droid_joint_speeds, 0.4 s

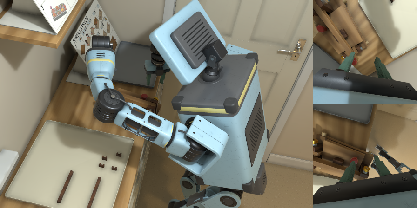R joints 112 40 -77 128 -84 101 137, 372 -143 158, 2 0 -100, -75 -66 -1, 56. L joints 130 15 -92 75 -76 96 -156, 550 61 230, 1 0 -100, 60 80 0, 60. Torso joints 432. Base. Camera -84 1152 1380, 22 -67 -71, -91 -41 10

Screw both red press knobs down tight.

[0.20, 0.32, 0.10, 0.21, 0.29, 0.05, -0.06, 0.45, 0.03, 0.08, 0.02, 0.09, 0.02, 0.03, 0.02, 0.46, -0.001, 0.000, 0.000, 0.000]
